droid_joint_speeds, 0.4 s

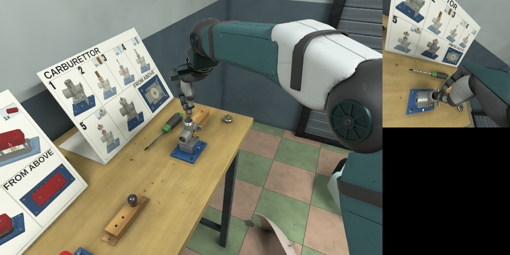R joints -11 21 81 48 -1, 647 131 153, -10 -3 -99, 97 20 -11, 1, tips 15 34 124, 16 57 125, 7 43 70. Torso joints 469. Base. Camera 50 264 549, 77 -19 -60, -24 -97 -1

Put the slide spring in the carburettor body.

[0.00, 0.11, -0.08, 0.09, 0.00, 1.00, 0.000, 0.000, 0.000, 0.000, 0.000, 0.000, 0.000, 0.000, 0.000, 0.000, 0.000, 0.000, 0.000]
